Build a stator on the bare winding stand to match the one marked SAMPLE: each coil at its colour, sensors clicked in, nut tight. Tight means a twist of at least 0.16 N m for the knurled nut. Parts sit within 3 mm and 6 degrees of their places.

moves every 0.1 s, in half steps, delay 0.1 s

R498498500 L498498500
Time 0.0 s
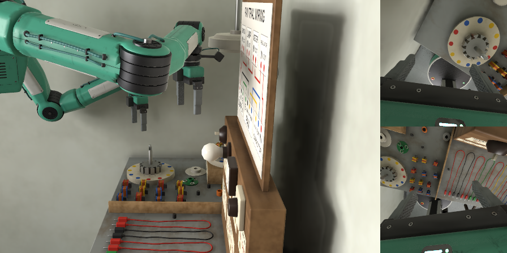C518 R500580543500600501541501409110e477534453 L452621638499600500540500409110e365602640

B498495500
B492484500
B485470500
L496494489 B481460501
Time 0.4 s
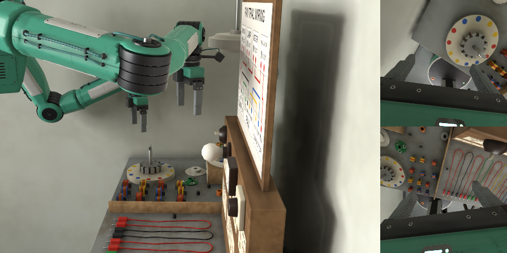C518 R500580540500600500541500409110e477534450 L452622634499600499540500409110e365602637

B481458501
R499500496 B483463500
B488476500
B495490500
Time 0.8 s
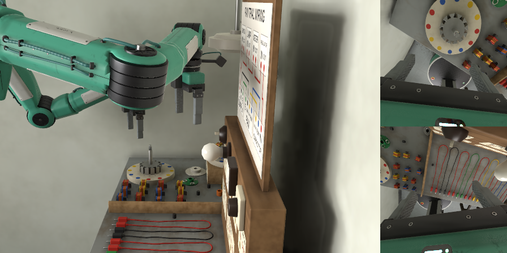C518 R500580517500600501541501409110e476534431 L451621612499600501540501409110e364602618

hold
hold
hold
hold
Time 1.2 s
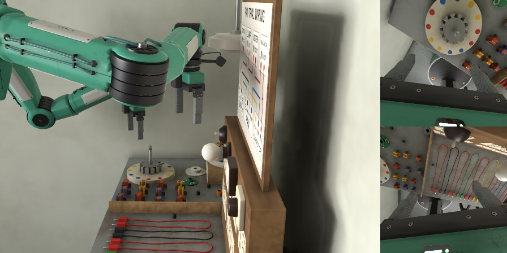C518 R500580520500600500541500409110e477534429 L451622614499600499541500409110e364602616

hold
hold
hold
hold
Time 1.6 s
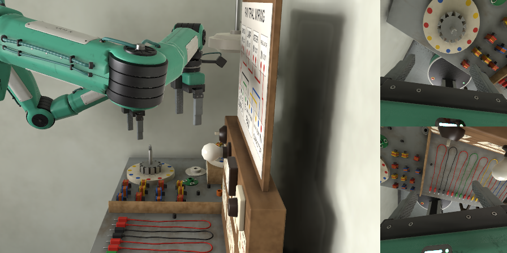C518 R500580517500600501541501409110e476534428 L451621612499600500540500409110e364602615

hold
R498498500503500495500 L496498501501500496500
R498496500505500487500 L492496500504500493500
R500496500509500479500 L487496503507500485500
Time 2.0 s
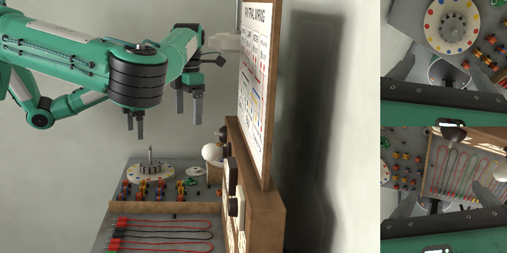C518 R500580518503600502541501409110e476534428 L451622613501600500540500409110e364602616

R500496502512500474500 L484496507509500477500
R502494502512500472500 L481496510512500472500
R501494504512500472500 L479496512515500469500
R500496502511500478500 L479494512516500467500
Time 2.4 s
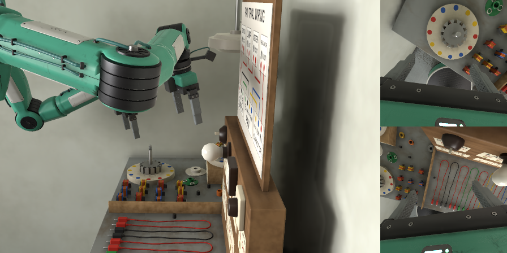C518 R501579519522597510541500409110e474534423 L448621615518598509541501409110e354605617

R500496502507500485500 L479494512514502464500
R500496502504500493500 L479494512514502464500
L479494512514500466500
L481492510513500470500
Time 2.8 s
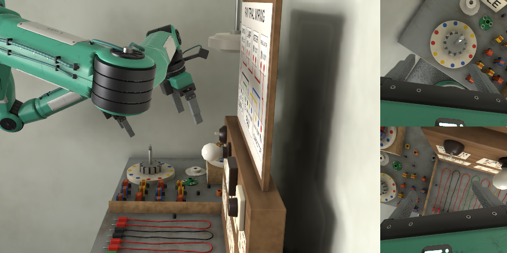C518 R501579519531594515541501409110e472534419 L444620617543588519540500409110e335606618

L484492507511500476500
L487494505508500481500
L491496502505500489500
hold
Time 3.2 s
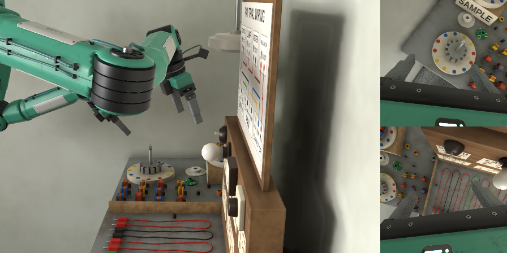C518 R501579519531594515541501409110e472534419 L441619619557578526541500409110e321606617

L498500500500500498500
R498498500
hold
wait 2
R496496499 L496498501
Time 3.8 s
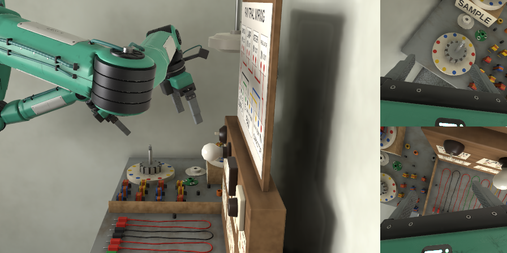C518 R501579519531594515541501409110e472534419 L441619619558577526541500409110e320606616

hold
R496498499 L496498499
hold
L498498500
R498498500
R498494500 L498494500
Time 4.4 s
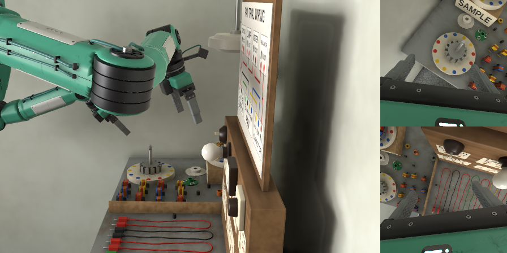C518 R501579519531594515541501409110e472534419 L440619619558577526541500409110e319606616

R498480500e500482502 L498480500e503482505
R498462500500500498500e500466502 L498464500e503464505
R496452499e502458502 L498454502e504456501
R496454499e502458502 L496454501e504458501
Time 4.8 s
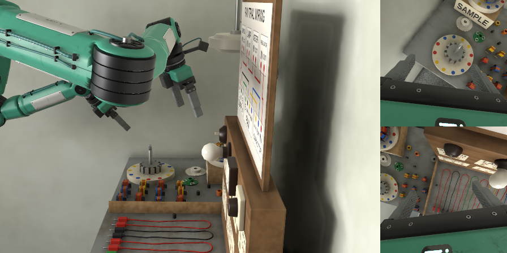C518 R501573519532594515541501409110e472530419 L441613619558577526541500409110e320602617

R498460500e502460502 L498458500e504460501
R498472502e502468502 L498472500e502466498
Le500484498
hold
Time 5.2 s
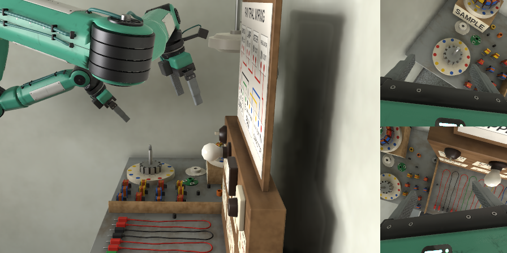C518 R501566519532594515541501409110e472522419 L440606619558577526541500409110e320593617

hold
hold
hold
B501499498
B504493489
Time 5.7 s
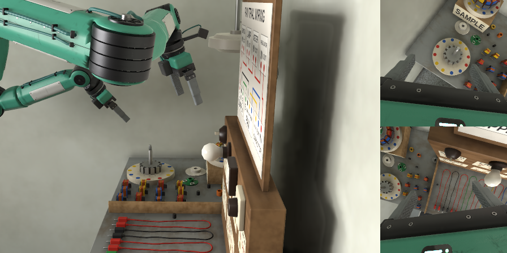C518 R501566519532594515541501409110e472521419 L441606619558577526541500409110e319593617

B510483475
R504500493 B517473460
B522465447
B524459438
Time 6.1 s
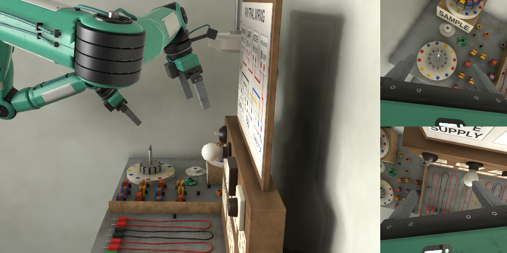C518 R508565499533594511532500405110e471521405 L458606605561577520532500405110e334593614

B526455432
B527455431
B525458434
B522461440
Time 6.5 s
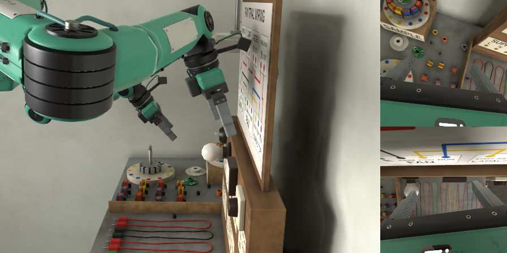C518 R520566451534594505512501401110e464521369 L492606565563577508512500401110e371593601

B519468451
B515477464
L497498507 B509487479
hold
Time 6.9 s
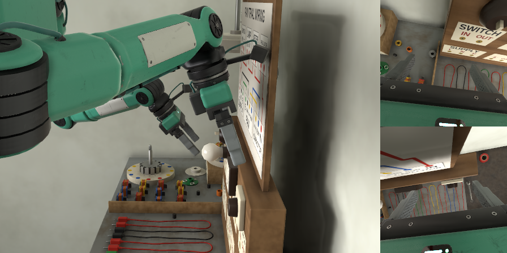C518 R522566418535594501499501400110e453521342 L509606535564577499498501400110e396593586

hold
hold
hold
hold
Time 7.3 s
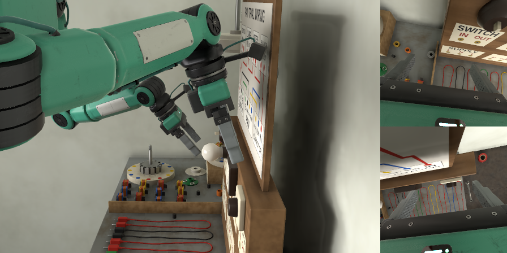C518 R521565420535594500498500400110e453521341 L509606536564577499498500400110e399593585

hold
hold
hold
hold
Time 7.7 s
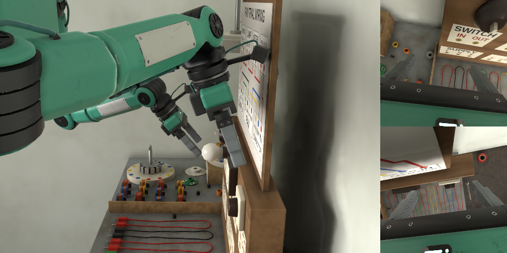C518 R522566418535594500498501400110e452521340 L510606535564577499498500400110e399593584

hold
L497500503
L489508513501500504500
L473522535502500510500
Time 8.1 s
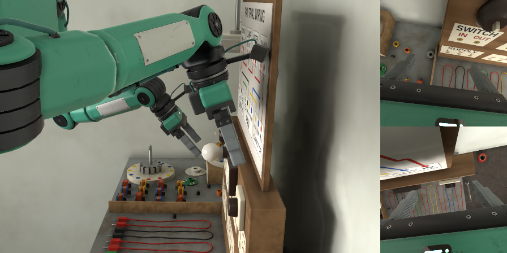C518 R521566418535594500498501400110e452521341 L509607536563577499498500400110e399593585

L454536560502500518500
L435548582503502524500
L418550599504502528500
L404544610505502532500
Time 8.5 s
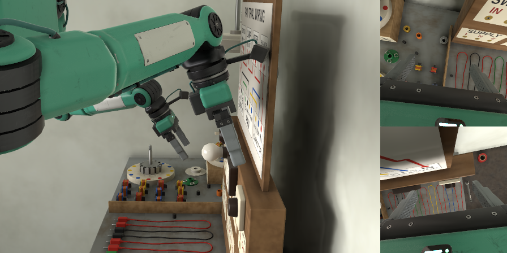C518 R521566418535594500498501400110e452521341 L498616550551586500497502400110e391588594

L398532611504504534500
L396518610504506536500
L400504601504508536500
L409490586503510532500
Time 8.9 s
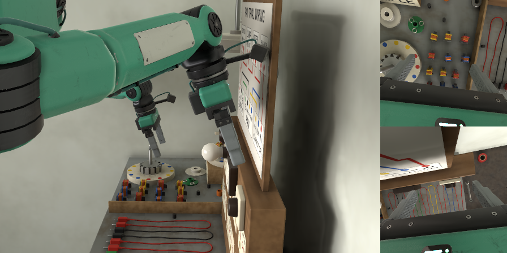C518 R521566419535594500498501400110e452521341 L475622575528596501492504400110e377571613

L420480571503510530500e480408566
L433474556500510527500e494414557
L450472540499508523500e502426547
L463476525500508516500e507444533
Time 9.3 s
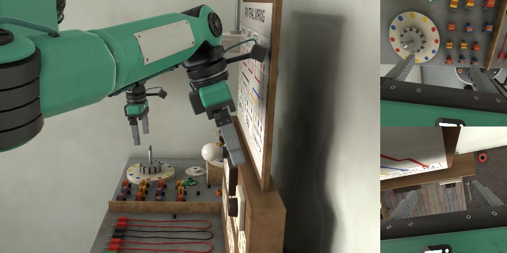C518 R521566419535594500498501400110e452521341 L459617590507600500484501401110e371551628

L475482516501506512500e509462523
L485490507e509480512
hold
hold
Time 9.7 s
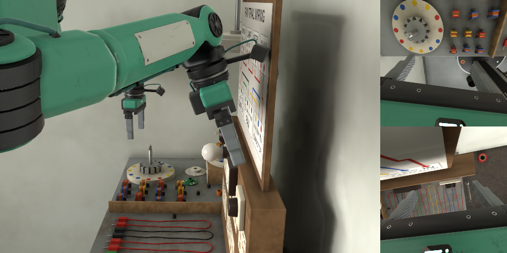C518 R521566419535594500498501400110e452521341 L455615593500600500481500402110e372542633

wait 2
E506496
E527481
E559459
E589438
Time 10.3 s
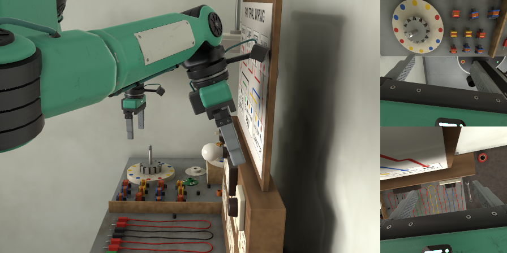C518 R521566419535594500498501400110e452521341 L455614592500600500481500402110e372542633

E605427
E600429
E576446
hold
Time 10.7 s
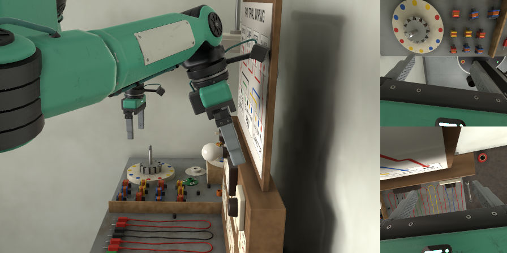C518 R521566419535594500498501400110e452521341 L455614593500600500481500402110e372542633

hold
hold
hold
hold
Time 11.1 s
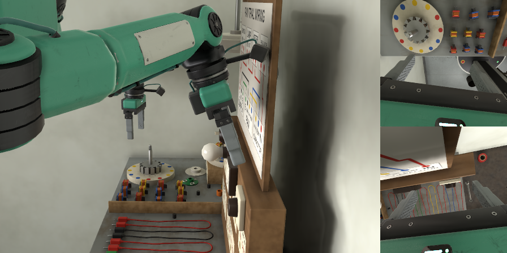C518 R521566419535594500498501400110e452521341 L455614592500600500481500402110e372542633

hold
hold
L505510491500512500500
L514526480500528500460
L527548463500550500460
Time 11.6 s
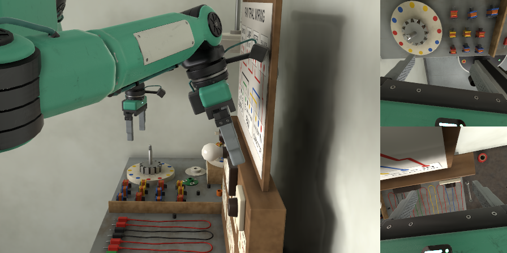C518 R521566419535594500498501400110e452521341 L456616591500600500474500403110e374542633

L541570449500570500460e567558483
L549594440500584500460e566586461
L552608432498592499460e567592449
L549600433499590497475
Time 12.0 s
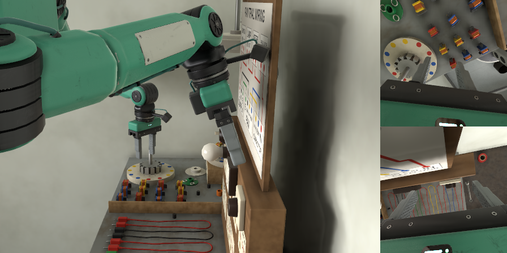C518 R522566419535594500498501400110e453521341 L466634579499600500427499432040e388554629

L545584440499580497500
L532556457501558498500
L519532473501536498500
L507514488498516499500
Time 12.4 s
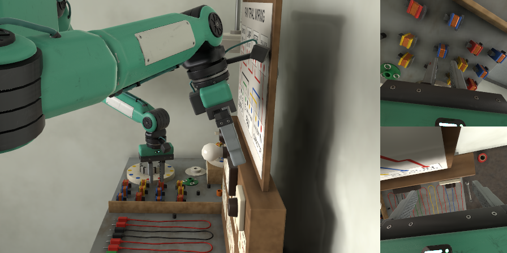C518 R522566419535594500498501400110e452521341 L475651568499600501402500478025e401567619

hold
hold
hold
L501500498501502498500
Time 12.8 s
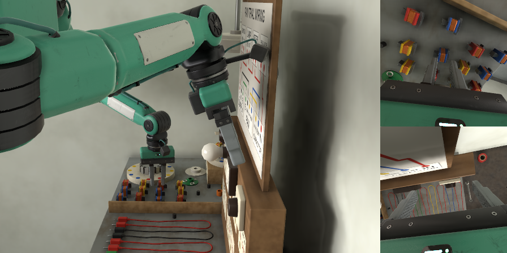C518 R521566419535594500498501400110e452521340 L476652567499600500402499483025e402568618

L502504494
L502508494
L501512496500502500500
L501516498
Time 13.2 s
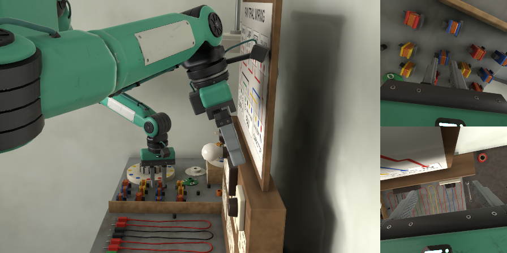C518 R521566419535594500498501400110e452521341 L477653566500600500401500484025e403569617

L500518500
L498516499
L498512499
L498508499
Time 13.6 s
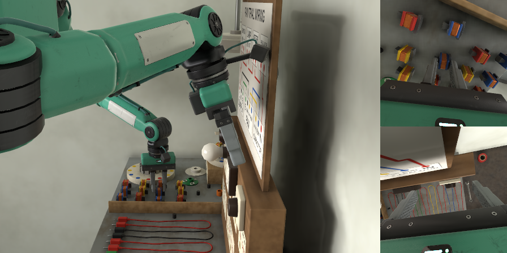C518 R521566419535594500498501400110e452521341 L477657566500600500401500485025e403571616

L498504499500500500483
hold
hold
hold
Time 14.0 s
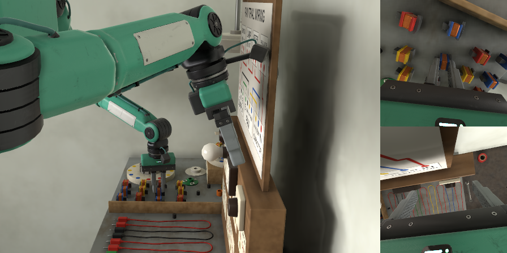C518 R521566419535594500498501400110e452521341 L477658566500600500401500485017e403571615

L499502502
L496492505
L493478512501498498500
L482450530501492498500
L467428552500486500500
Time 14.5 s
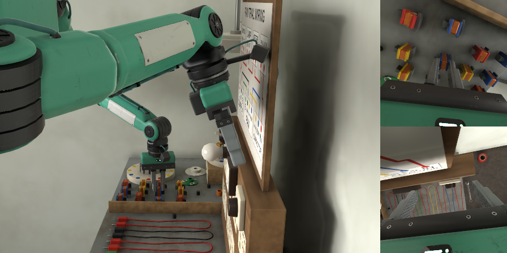C518 R522566419535594500498501400110e452521341 L477656567500600500401500484017e402570617

L453428576499482502500
L444442594499478502500
L441462602500476500500e457392563
L440482601500476500500e465394551
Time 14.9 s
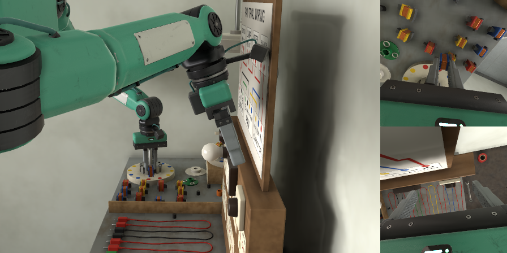C518 R521566419535594500498501400110e452521341 L467642583500600500404500471017e394551631

L444494594500478500500e480402540
L453500583500480500500
L467510558502486501500
L478516534502492501500
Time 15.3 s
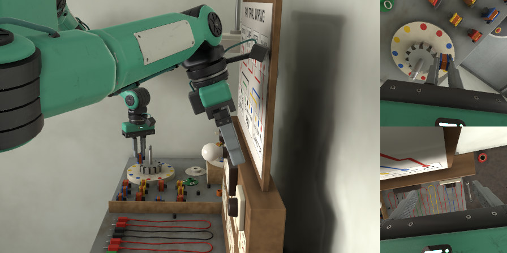C518 R521566419535594500498501400110e452521341 L455640604500600500411500455017e389529641

L488510515
L494500504500498500500
hold
hold
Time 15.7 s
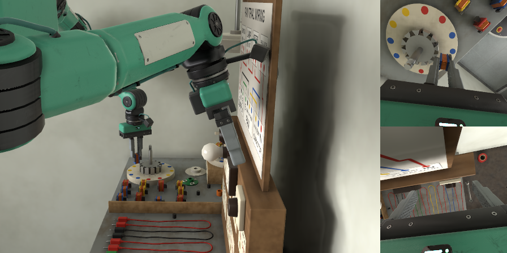C518 R521566419535594500498501400110e452521341 L453643609500600500413500451017e389527641

hold
L498498499
hold
L499498497
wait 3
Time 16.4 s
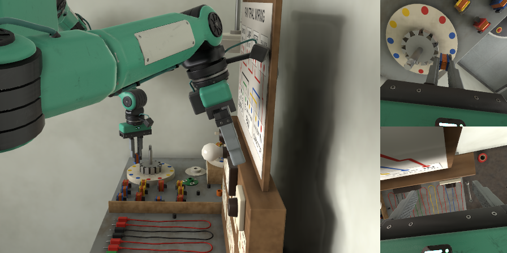C518 R521566419535594500498501400110e452521341 L453643609500600500413500451017e389527641

L501498498
L503502497
L503506497
L501508498
L499508497
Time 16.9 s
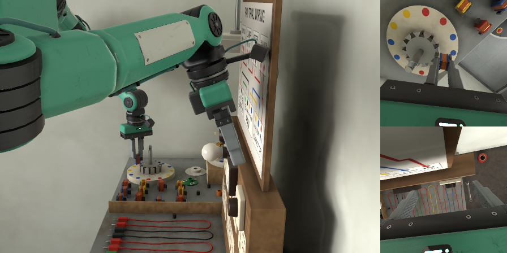C518 R521566419535594500498501400110e452521341 L454643608500600500413500451017e389529640

L498508499
L498508499
L498508499
L498510499
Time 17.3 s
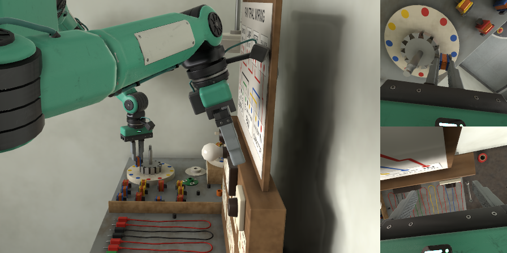C518 R521566419535594500498501400110e452521341 L454646608500600500413500451017e388532640

L498510499
L498508499
L498508499
L498508499
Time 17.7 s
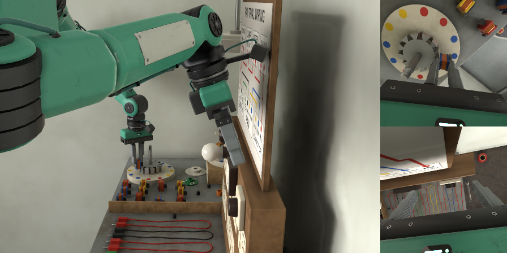C518 R521566419535594500498501400110e452521341 L454648608500600500413500451017e387534639

L498508499
L498508499
L498510499
L498510499
